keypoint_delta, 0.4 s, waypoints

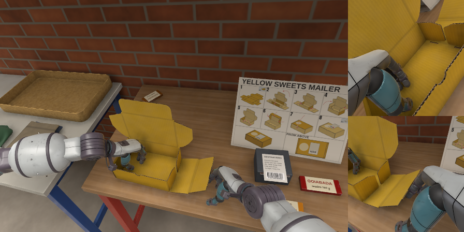R 35 787 406, -57 82 5, 11 1 99, 41, tips 22 16 153, 22 100 155, 9 54 93. L -266 812 564, -1 100 1, -68 0 -74, 26, tips 19 -34 153, 30 -80 154, 6 -83 155. Base. Camera 835, -9 69 71, 99 12 0

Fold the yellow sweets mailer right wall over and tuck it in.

R453453520531519492511508501t500500500i500501500m500500500 L498521499497500497503500504t503500501i500497501m500499500 B500500500
